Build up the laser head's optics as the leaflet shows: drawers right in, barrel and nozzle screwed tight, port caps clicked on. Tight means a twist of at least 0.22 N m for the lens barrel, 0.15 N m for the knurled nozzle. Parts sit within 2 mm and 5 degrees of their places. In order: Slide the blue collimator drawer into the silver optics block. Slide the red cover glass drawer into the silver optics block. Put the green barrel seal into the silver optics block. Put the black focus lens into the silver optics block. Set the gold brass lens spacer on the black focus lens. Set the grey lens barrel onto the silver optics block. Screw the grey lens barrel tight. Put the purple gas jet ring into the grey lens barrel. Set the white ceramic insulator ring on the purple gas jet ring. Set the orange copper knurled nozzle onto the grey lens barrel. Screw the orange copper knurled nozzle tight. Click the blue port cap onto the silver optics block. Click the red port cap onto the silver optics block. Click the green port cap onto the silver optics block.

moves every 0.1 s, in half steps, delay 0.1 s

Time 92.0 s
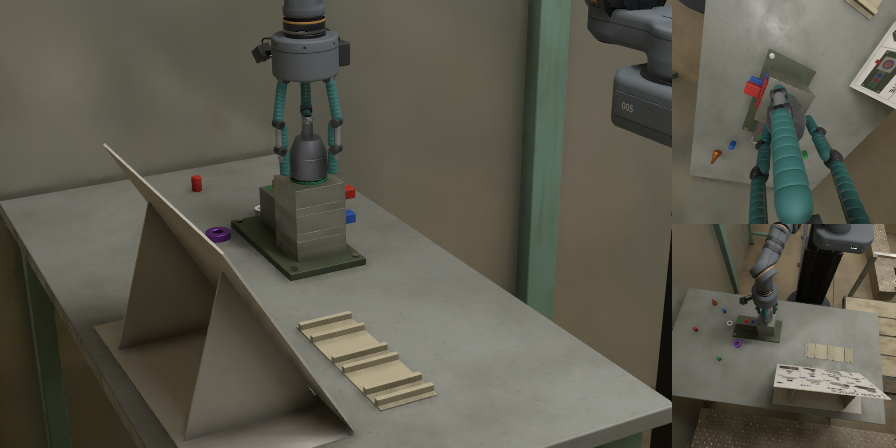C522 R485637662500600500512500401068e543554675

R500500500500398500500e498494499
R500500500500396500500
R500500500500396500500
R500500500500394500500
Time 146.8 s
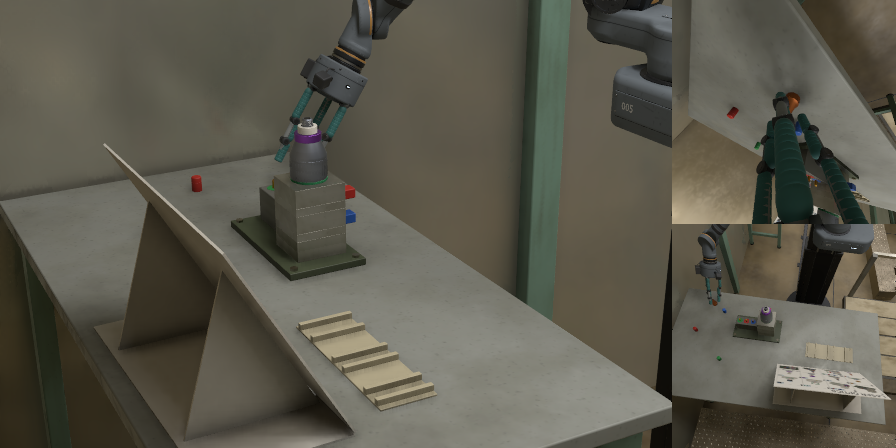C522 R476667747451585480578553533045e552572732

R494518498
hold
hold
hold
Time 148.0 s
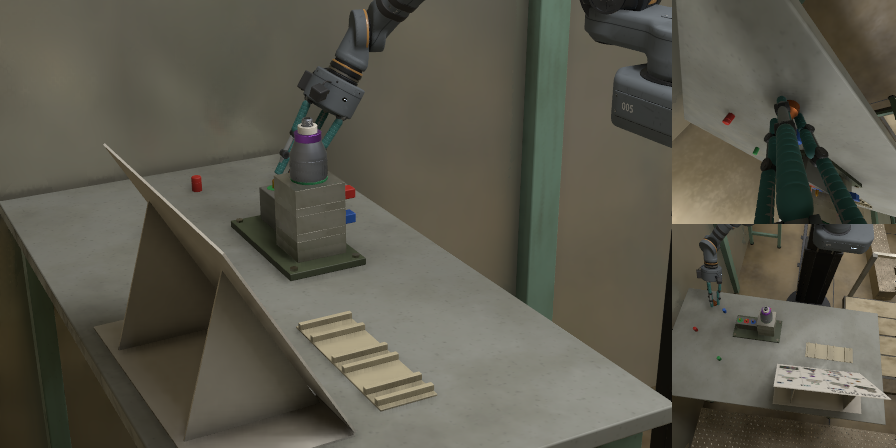C522 R474671746451585480578553533032e550576731

R499482497
R500466493500498500500
R505444474501492498500
R507426452501486498500e509432482
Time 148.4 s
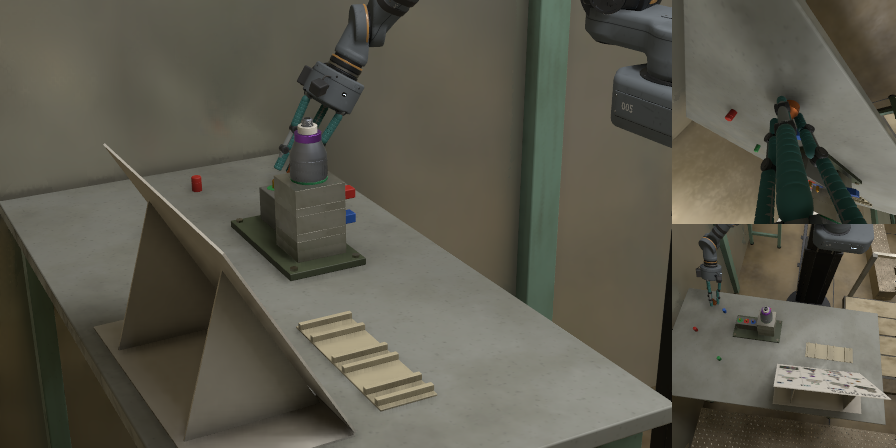C522 R474668745451585480578553533032e550573731

R509420432500480500500
R513422421498478499500
R511424414497476498500
R512428412497476498500
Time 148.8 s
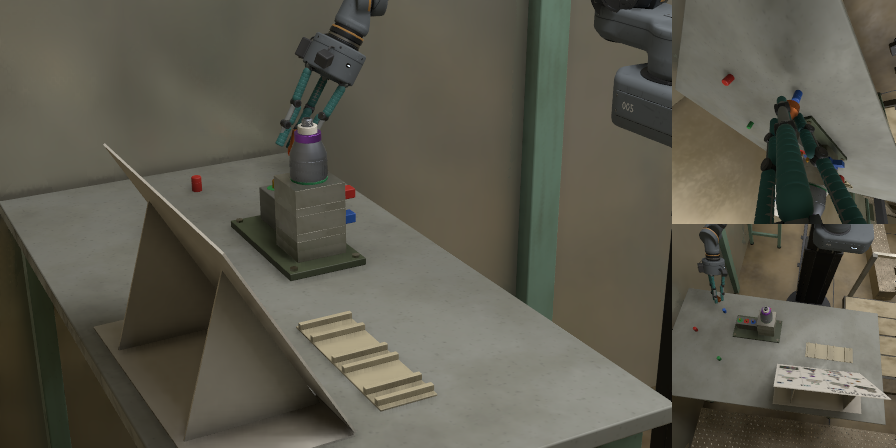C522 R476653734453585476574553542032e553556725

R511432409498474499500
R512432408498474499500
R512432408498474499500
R511434407498474499500
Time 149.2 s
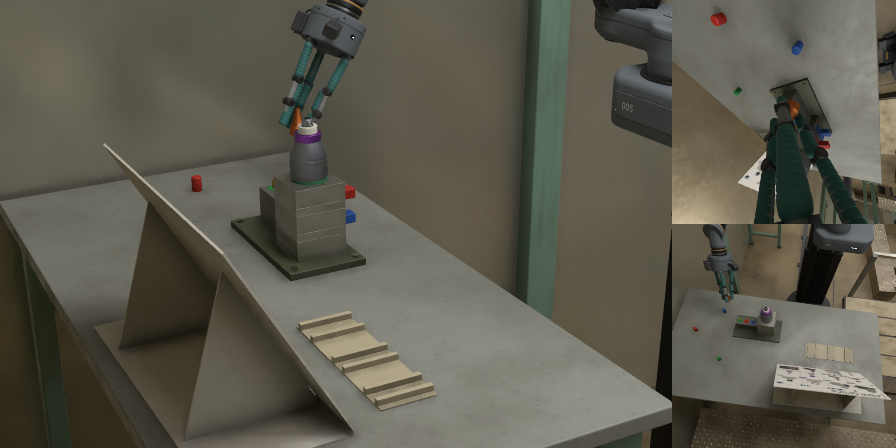C522 R479636713459585466564553555032e555543717

R512436405498472499500
R512440405498472499500
R514442402498472499500
R514444402498472499500
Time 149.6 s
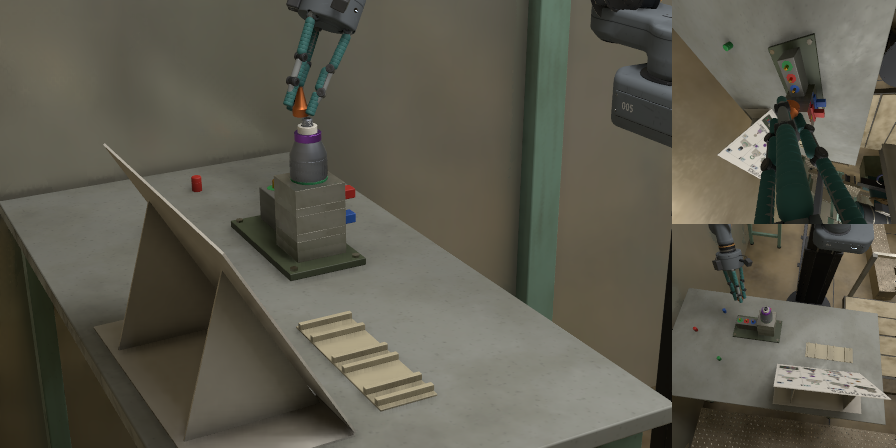C522 R481623695465585460554553566032e557533707

R512446401498472499500
R512452401498472499500
R512470412500476500500e493494462
R510488430500482500500
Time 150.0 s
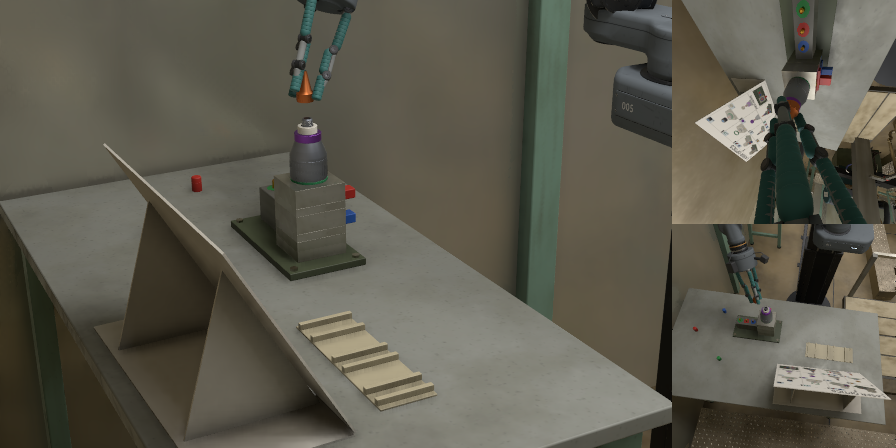C522 R484610671476585453537553576032e557527696

R507506459498488499500
R502516482
R498514496
hold
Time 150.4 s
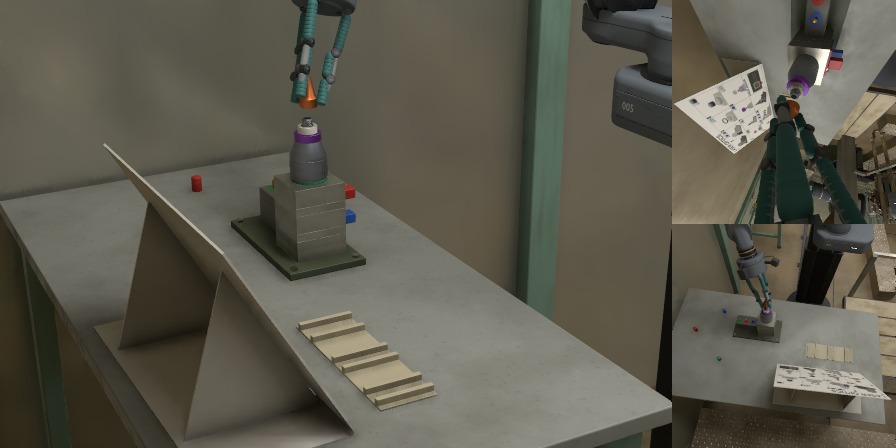C522 R486610661481585451530553579032e555528692

R502500501
hold
hold
hold
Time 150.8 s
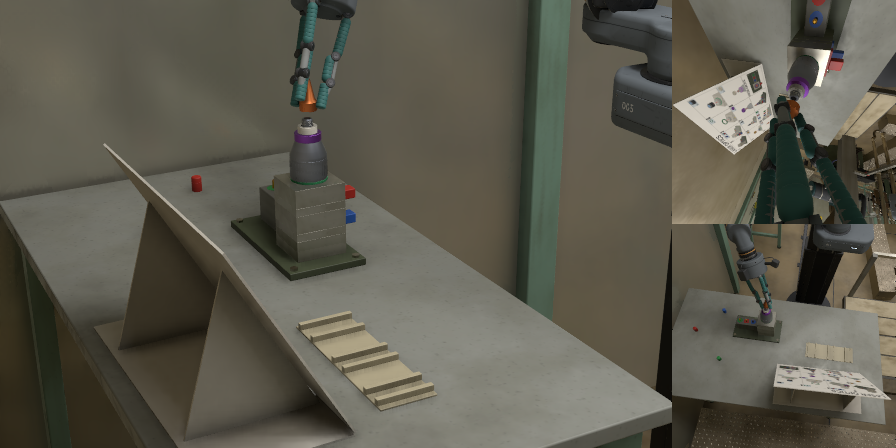C522 R485611661481585450530553579032e555528692

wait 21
R499502502
R495504504
R496510502
R499514502
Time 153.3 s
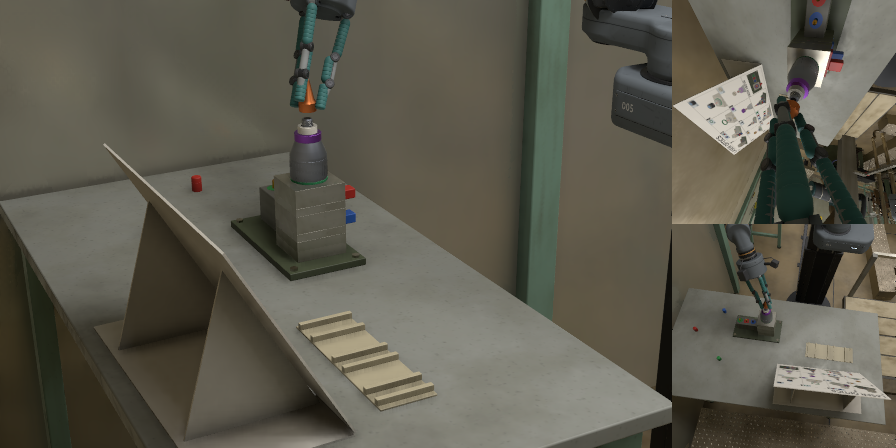C522 R485611661481585451530553579032e554529692

R500516500
R500514500
R500510500
R500506500
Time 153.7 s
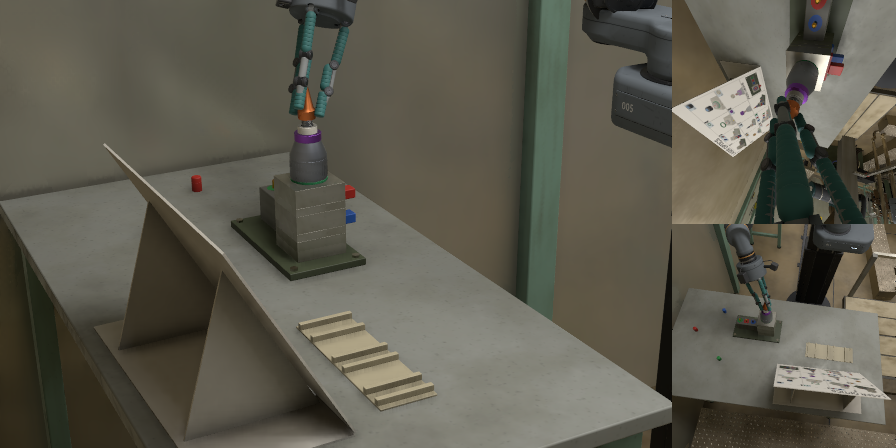C522 R485615661481585450530553579032e553530693

R500506500
R500508500
hold
hold
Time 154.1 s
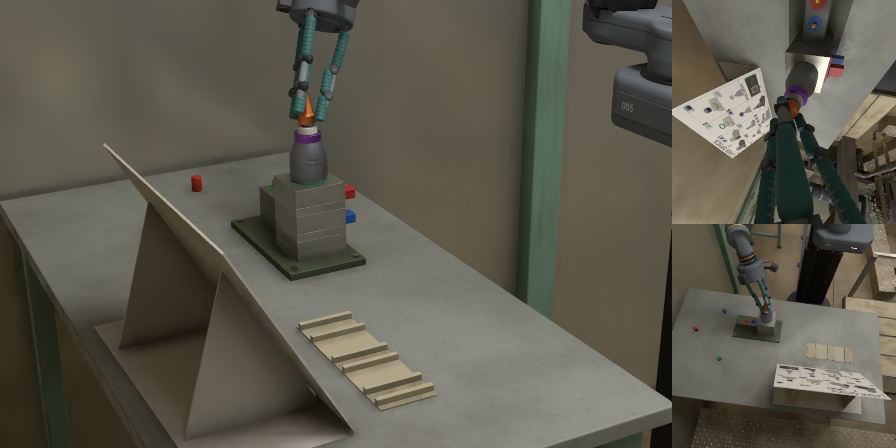C522 R485616661481585450530553579032e553531693

hold
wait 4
R500500500500500500514
hold
hold
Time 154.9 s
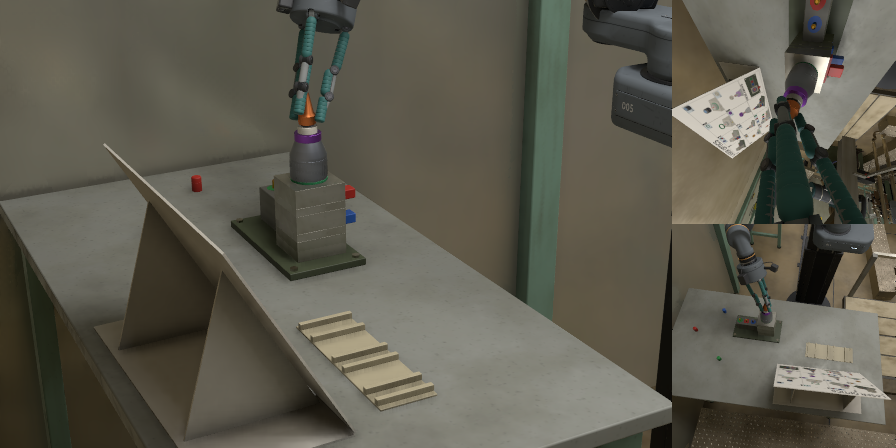C522 R485616661481585450530553579034e553531693

hold
hold
hold
hold
R500502500506500499500
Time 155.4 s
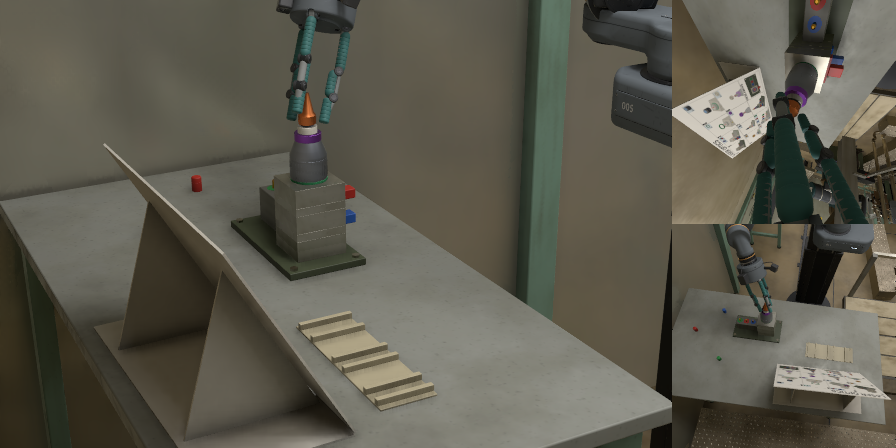C522 R485616661481585450530553579046e553531693

R500502500509500497500
R502502501516498494500
R502504504525498490500
R502504501531500489500
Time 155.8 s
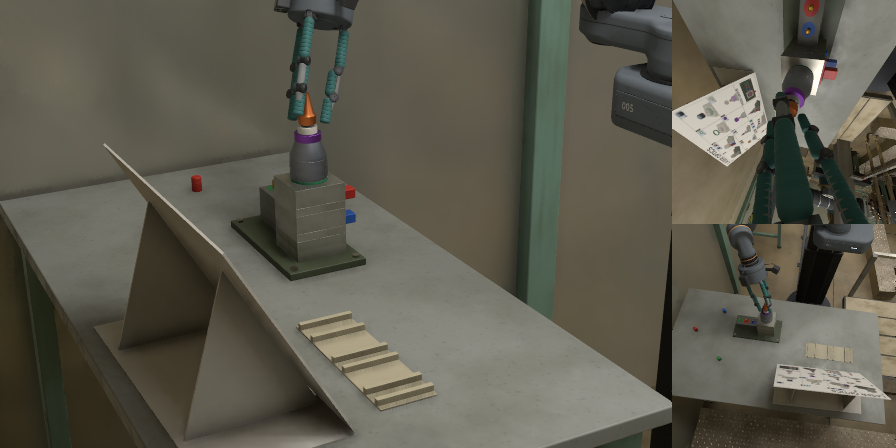C522 R485617662484590459531544584046e552530690

R502504501532500487500
R501504503532500487500
R501504506532500487500
R502502504531500489500
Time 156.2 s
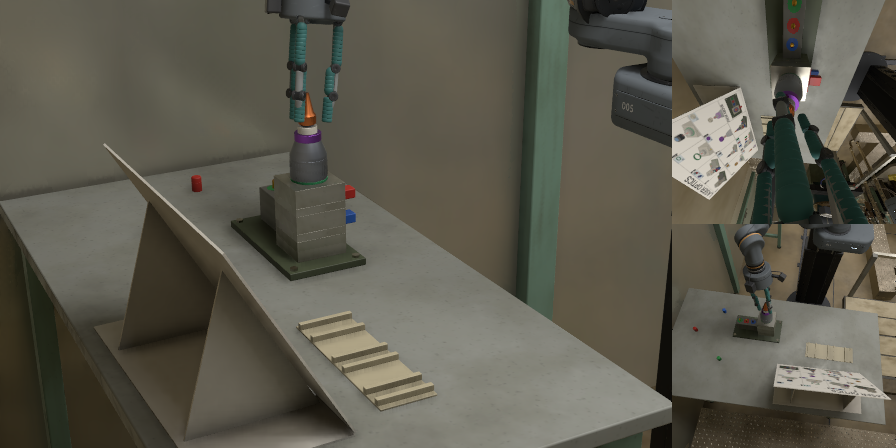C522 R485618662493598481535521592046e548529680

R501502503528500490500
R502504501522500493500
R502504501513494494500
R501502503507458497500
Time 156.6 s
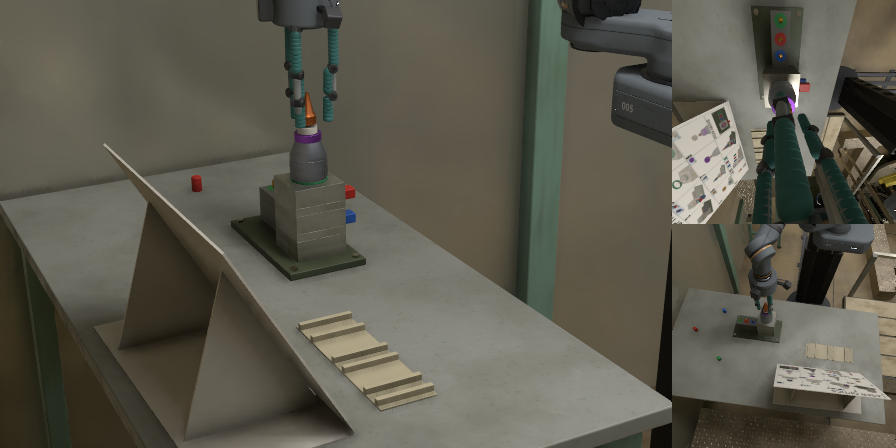C522 R486618662499600497535503593046e543530671

R502500501502420501500
R503500499500404500500
R500500500500402500500
R498500499500402500500e499510504
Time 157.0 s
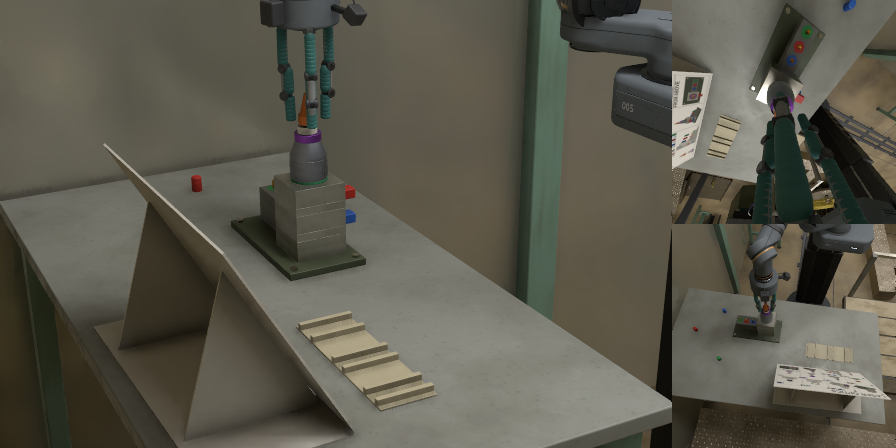C522 R486618663500600500486500599046e543530670

R500500500500402500500
R502500501498404499500
R500500500498402499500
R499502497500402500500
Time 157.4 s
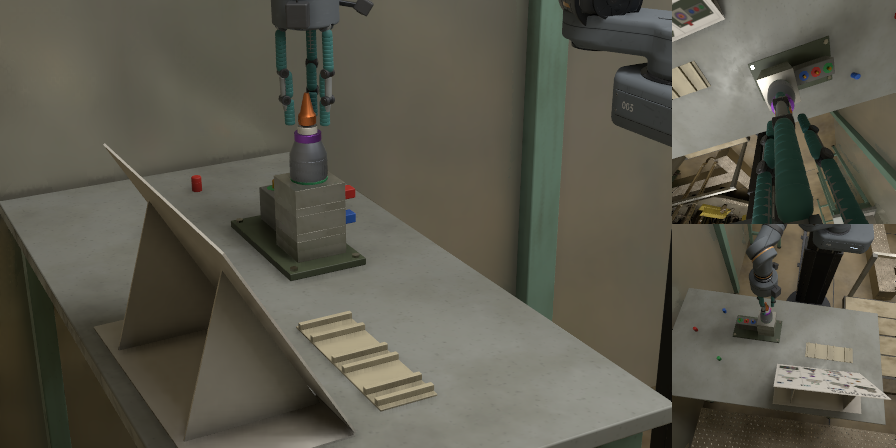C522 R486618663500600500417500555046e543531671

R500500500500402500500
R500500500500402500500
R500500500500402500500
R500500500500404500500
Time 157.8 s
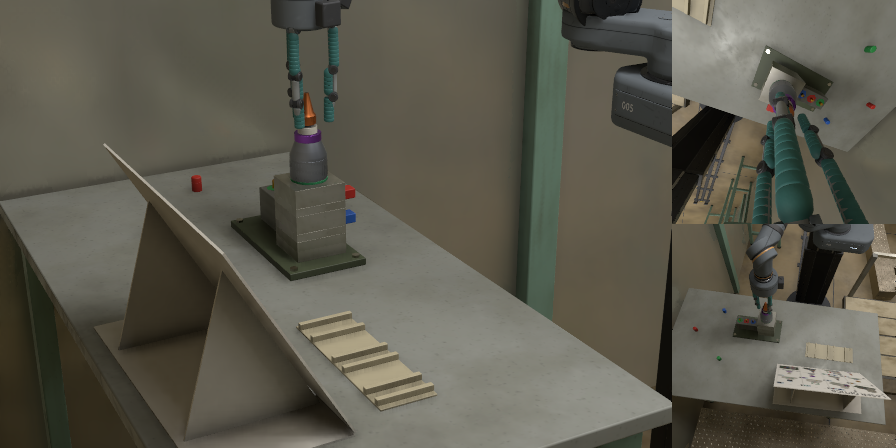C522 R486618663500600500401500483046e543531671

R500500500500402500500
R500500500498402499500
R500500500500410500500e499510504
R500500500500444500500
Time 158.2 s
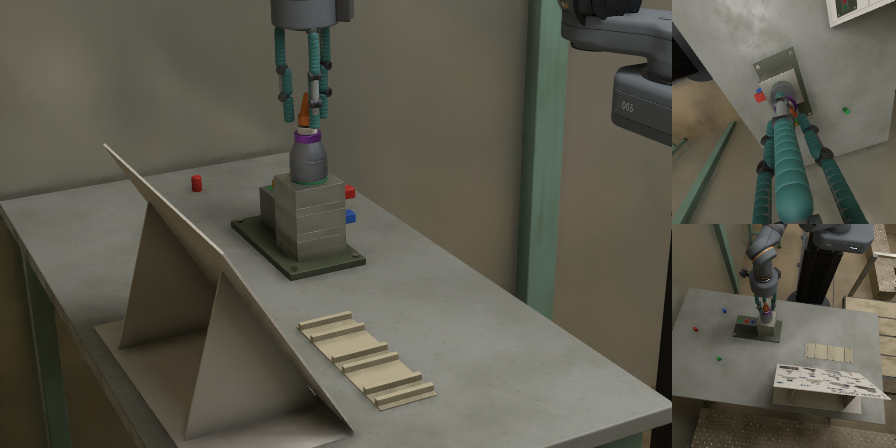C522 R486618663500600500432500427046e543531670

R502500501500480500500
R500500500
hold
R498500499500502500460
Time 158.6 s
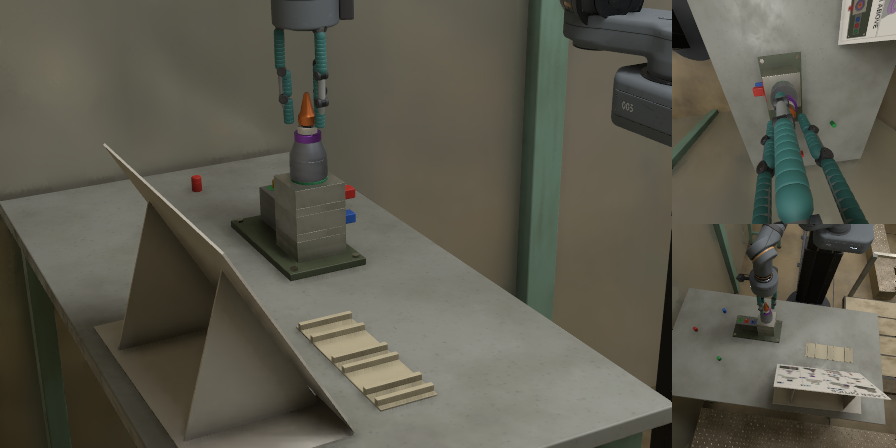C522 R486618663500600500453500412046e543532671

R497500498500504500460
R493498496500508500460
R495498497500508500460
R498500499500508500500
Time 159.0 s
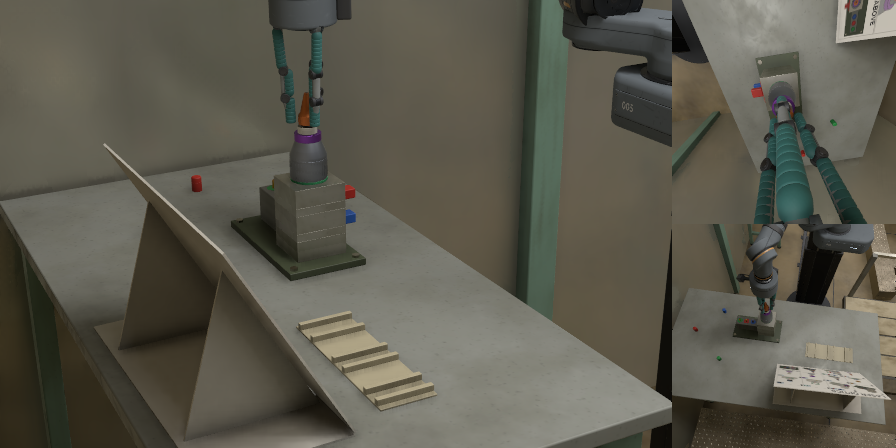C522 R485618662500600500450500413029e542532671

R498500499500508500500
R498500499500514500500
R498500499500548500500
R498502499500584500500
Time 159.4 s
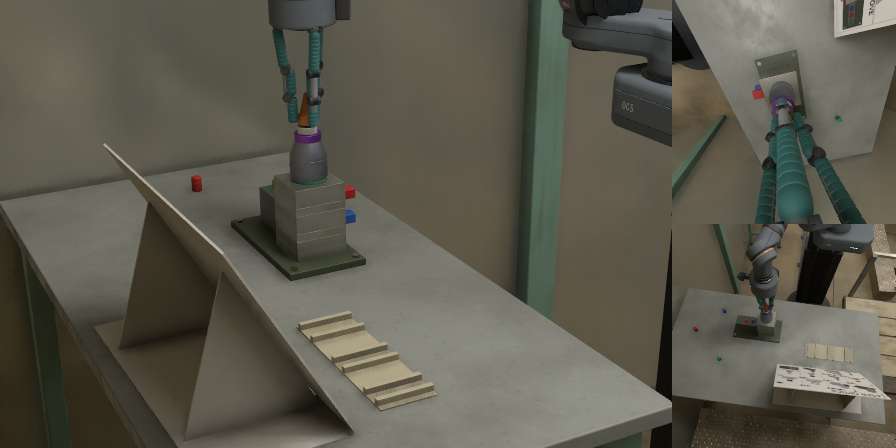C522 R485618662500600500440500420026e542532670

R498502499502600501500
R498502499502602501500
R498502499500602500500
R498502499500604500500
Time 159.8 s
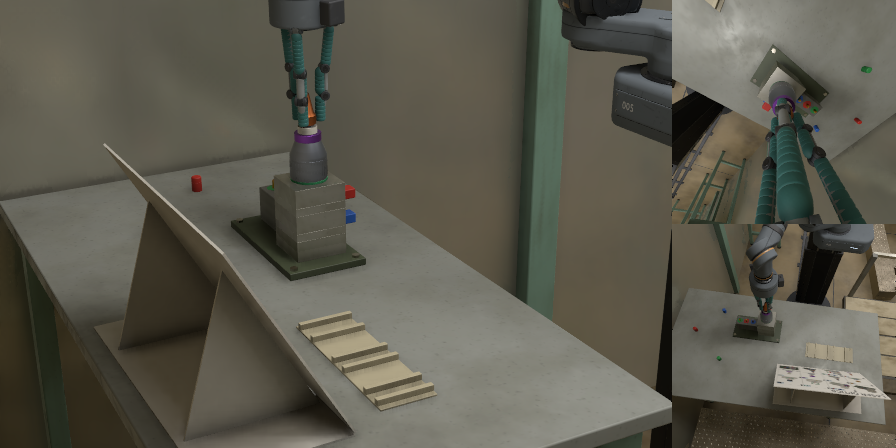C522 R485618662500600500402500482026e542532670

R498502499500602500500
R498502499500602500500
R498502499502602501500e500504500
R498502499502602501500
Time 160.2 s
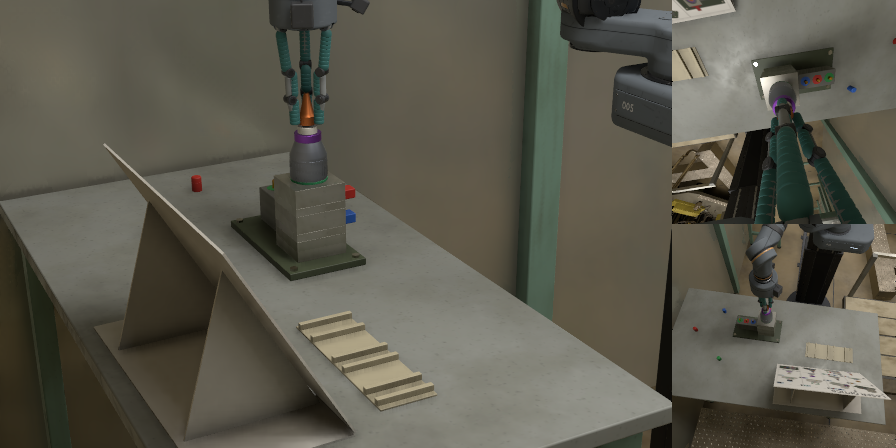C522 R485618662500600500418500557026e542531670

R498502499500602500500
R498502499500602500500
R498502499500602500500
R498502499500602500500
